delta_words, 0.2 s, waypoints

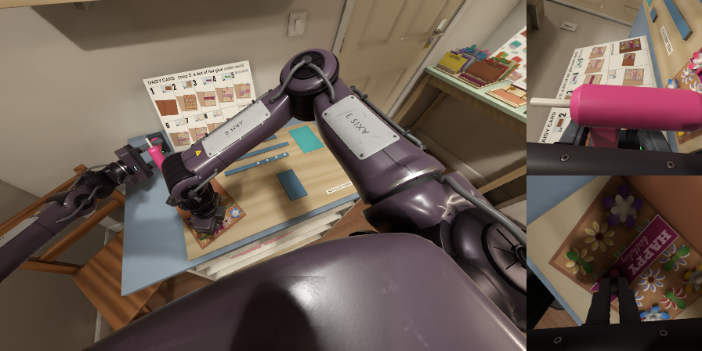R -155 567 199, 0 100 0, 6 0 100, 9. L -356 456 433, 59 11 80, 8 98 -19, 48. Base. Head -23 55. Camera 599, 0 82 57, 100 0 0

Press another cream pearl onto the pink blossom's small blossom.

R right 0 tipaway 0 open 15 L up 1 tipaway 0 close 1 B500500500
